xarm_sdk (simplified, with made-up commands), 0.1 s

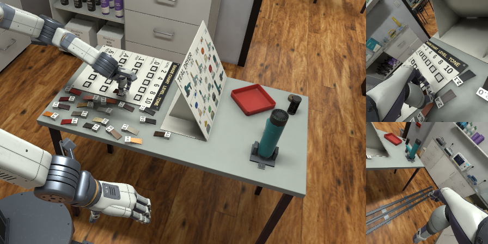R 418 -450 1087, 0 0 -100, 100 0 0, 96, tips 15 -12 123, 21 106 124, 4 106 125, -13 107 122, -28 104 102. L 533 208 872, 0 0 -100, -63 -78 0, 11, tips 15 -29 124, 15 -66 125, 7 -44 65, -10 -41 57, -21 -41 52. Base. Camera 388 -856 1827, 25 64 -72, 96 -27 9
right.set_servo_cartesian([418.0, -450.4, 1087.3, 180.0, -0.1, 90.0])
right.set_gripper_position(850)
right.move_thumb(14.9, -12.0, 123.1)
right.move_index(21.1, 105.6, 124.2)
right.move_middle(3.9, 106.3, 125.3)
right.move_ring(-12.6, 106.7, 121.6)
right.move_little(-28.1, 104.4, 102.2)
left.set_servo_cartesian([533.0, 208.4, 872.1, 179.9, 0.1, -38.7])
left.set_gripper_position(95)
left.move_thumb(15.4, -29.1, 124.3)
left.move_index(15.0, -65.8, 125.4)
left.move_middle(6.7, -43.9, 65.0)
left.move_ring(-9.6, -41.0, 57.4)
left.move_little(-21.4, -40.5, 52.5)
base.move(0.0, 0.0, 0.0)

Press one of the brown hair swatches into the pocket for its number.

right.set_servo_cartesian([418.1, -450.5, 1087.0, 180.0, 0.0, 90.0])
left.set_servo_cartesian([533.9, 263.9, 877.1, 179.9, 0.1, -36.7])
left.set_gripper_position(0)
left.move_thumb(16.2, -41.8, 121.2)
left.move_index(16.4, -53.9, 122.0)
left.move_middle(6.6, -43.9, 63.1)
left.move_ring(-9.7, -41.3, 56.7)
left.move_little(-21.3, -41.1, 51.2)
